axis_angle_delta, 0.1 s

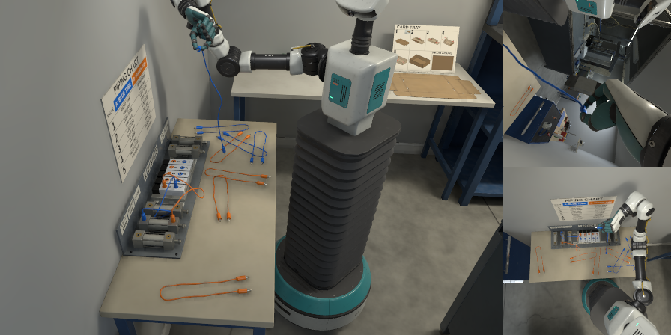R 454 -303 1407, 68 56 -47, -63 77 0, 1, tips 15 36 124, 16 58 125, 6 46 62, -10 43 56, -22 42 51. Base. Camera 1138 718 1864, -53 -59 -61, -75 66 2

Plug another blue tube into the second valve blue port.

position: 0.0 0.0 0.0; gripper: 0.0; thumb: 0.2 2.4 -1.0; index: 0.5 -2.5 -1.2; middle: 0.0 -0.1 0.1; ring: 0.0 0.0 0.0; little: 0.0 0.0 0.0
base: 0.0 0.0 0.0
